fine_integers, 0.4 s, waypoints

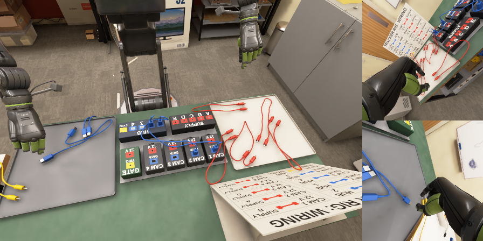R 583 -369 88, 20 -37 -91, 88 47 0, 12, tips 15 28 125, 15 66 126, 6 43 74, -10 40 66, -21 39 60. L 402 402 203, 3 18 -98, -99 17 0, 12, tips 15 -27 124, 15 -66 125, 6 -43 74, -10 -41 66, -21 -39 59. Base. Camera 916 21 625, -54 16 -82, 20 98 5
58331,-36883,8758,14131,23625,-3133,1235,1508,2754,12469,1486,6628,12565,612,4350,7433,-985,4015,6590,-2150,3895,6006,40234,40227,20346,-19326,22965,1785,1243,1496,-2730,12449,1523,-6609,12523,643,-4337,7427,-987,-4055,6563,-2146,-3947,5916,0,0,0

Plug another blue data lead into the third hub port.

58482,-37101,1411,11894,20151,-5584,1251,1518,2763,12470,1461,6586,12558,603,4359,7453,-990,4028,6518,-2133,3894,6021,40234,40267,20333,-19319,22954,1800,1251,1508,-2735,12450,1548,-6624,12518,638,-4317,7472,-988,-4062,6509,-2089,-3890,5827,1,-17,-1
